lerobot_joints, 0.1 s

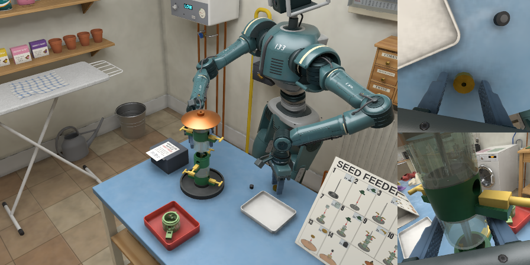R joints 70 -5 -85 57 -40 14 -72, 547 270 1083, 25 95 -17, 97 -25 0, 57. L joints 77 90 -107 121 -105 65 20, 300 402 909, -1 0 -100, -25 -97 1, 46. Torso joints 484. Base. Camera 911 1218 1788, -29 -79 -54, -93 36 -2
{"right_j1.pos": 69.7, "right_j2.pos": -5.0, "right_j3.pos": -84.8, "right_j4.pos": 57.0, "right_j5.pos": -40.4, "right_j6.pos": 14.0, "right_j7.pos": -71.8, "right_grip.pos": 51, "left_j1.pos": 77.3, "left_j2.pos": 89.7, "left_j3.pos": -106.7, "left_j4.pos": 120.6, "left_j5.pos": -105.5, "left_j6.pos": 65.5, "left_j7.pos": 19.6, "left_grip.pos": 42, "t1.pos": 483.8, "forward.pos": 0.0, "left.pos": 0.0, "turn_left.pos": 0.0}

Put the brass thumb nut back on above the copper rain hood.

{"right_j1.pos": 66.0, "right_j2.pos": -5.8, "right_j3.pos": -82.2, "right_j4.pos": 54.8, "right_j5.pos": -41.4, "right_j6.pos": 15.4, "right_j7.pos": -75.7, "right_grip.pos": 44, "left_j1.pos": 76.8, "left_j2.pos": 89.3, "left_j3.pos": -107.0, "left_j4.pos": 120.2, "left_j5.pos": -105.9, "left_j6.pos": 64.8, "left_j7.pos": 19.9, "left_grip.pos": 21, "t1.pos": 483.9, "forward.pos": 0.0, "left.pos": 0.0, "turn_left.pos": 0.0}
